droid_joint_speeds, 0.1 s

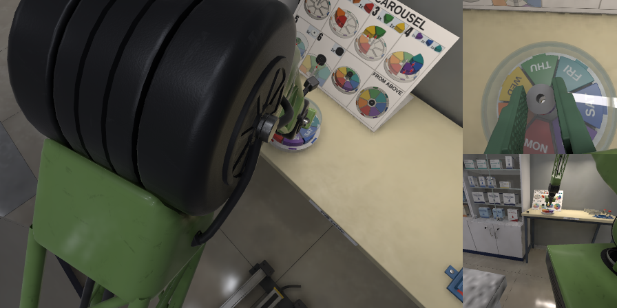R joints -4 41 110 0 -10 0, 965 59 883, 63 4 -77, 6 -100 0, 28. Torso joints 580. Base. Camera 469 -68 1596, 36 26 -90, 53 -84 -3

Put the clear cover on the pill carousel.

[0.00, 0.03, -0.03, 0.02, 0.05, -0.02, 1.00, 0.000, 0.000, 0.000, 0.00]
